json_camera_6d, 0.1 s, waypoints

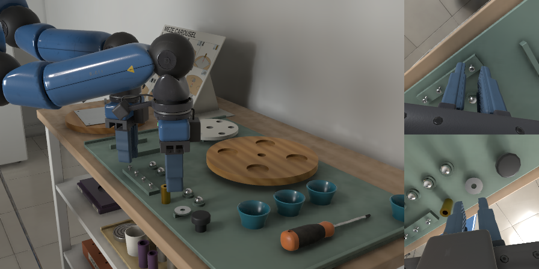R -50 83 819, 0 94 34, 12 33 -94, 20. L -160 43 994, 0 94 34, 28 -32 90, 20. Base. Camera 429, 0 -94 -34
{"right": {"position": [-0.050, 0.083, 0.819], "rotation": [0.993, -0.039, 0.113, 0.120, 0.334, -0.935], "gripper": 0.020}, "left": {"position": [-0.160, 0.043, 0.994], "rotation": [-0.959, -0.097, 0.266, 0.284, -0.323, 0.903], "gripper": 0.020}, "base": [0.000, 0.000, 0.000]}

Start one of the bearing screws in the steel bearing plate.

{"right": {"position": [-0.049, 0.083, 0.819], "rotation": [0.992, -0.040, 0.122, 0.128, 0.337, -0.933], "gripper": 0.020}, "left": {"position": [-0.160, 0.043, 0.994], "rotation": [-0.959, -0.096, 0.268, 0.285, -0.321, 0.903], "gripper": 0.021}, "base": [0.001, 0.001, 0.000]}
